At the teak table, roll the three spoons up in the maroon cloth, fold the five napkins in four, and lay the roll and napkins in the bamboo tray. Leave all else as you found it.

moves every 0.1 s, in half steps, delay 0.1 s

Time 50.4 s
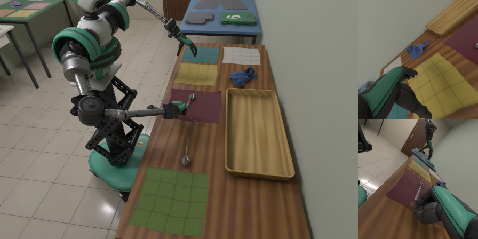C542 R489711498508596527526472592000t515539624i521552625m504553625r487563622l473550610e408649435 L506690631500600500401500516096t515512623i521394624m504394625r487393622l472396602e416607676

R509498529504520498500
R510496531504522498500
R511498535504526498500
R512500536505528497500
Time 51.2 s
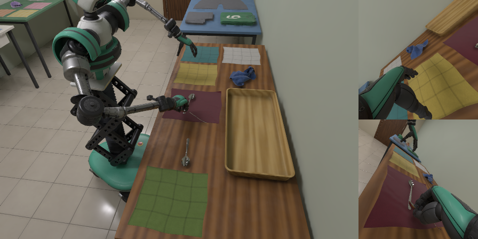C542 R494711511519594527555467577000t515539624i521552625m504553625r487562622l473550610e408649435 L506690631500600500401500516096t515512623i521394624m504394625r487393622l472396602e416607676

R509496547505526497500
R508498550504530495500t501509497i499494498r500498500
R513496550503536494500t501511496i499492497
R517498550503540494500
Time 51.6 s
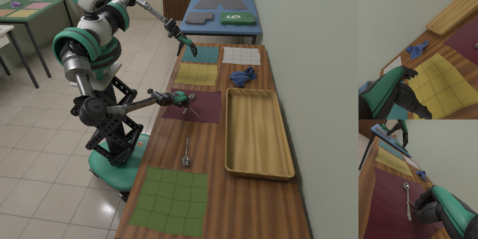C542 R497711521526593525568463564000t515540624i521553625m504553625r487560622l473550610e408654438 L506690631500600500401500516096t515512623i521394624m504394625r487393622l472396602e416607676

R519498549503540494500t501512496r500498499
R517498550503540494500
R517498550502540495500
R517500550502540495500
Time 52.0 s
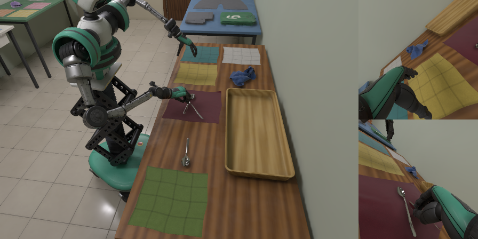C542 R500710531536591520580459543000t515540624i521553625m504553625r487558621l473550610e401674453 L506690631500600500401500516096t515512623i521394624m504394625r487393622l472396602e416607676

R517500550501538493500
R514500549499536494500
R513500547500534496500e494530600
R512500544500534496500e507516582
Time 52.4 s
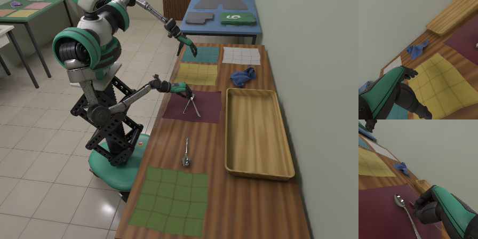C542 R504710540543589511587455521000t515540624i521553625m504553625r487557621l473550610e397686475 L506690631500600500401500516096t515512623i521394624m504394625r487393622l472396602e416607676

R511502542500530496500e518508565
R511500539497528495500e528502553
R512500536498526496500e529498548
R510498533500522496500t501510496i500493497
